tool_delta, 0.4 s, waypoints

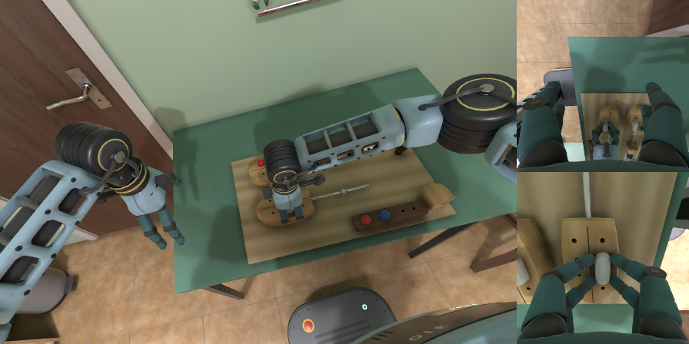R -15 609 255, 0 100 0, 20 0 -98, 21, tips 19 -19 130, 19 18 130, -19 18 130, -19 -18 130. L -257 447 195, -1 100 0, -19 0 98, 112, tips 19 66 131, 19 -66 131, -19 -66 131, -19 66 131. Base. Camera 677, -13 85 52, 99 15 0

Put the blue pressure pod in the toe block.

R513504478500500507508t500496501i500504501m500505501r500496500 L500500500500500500500 B500500500
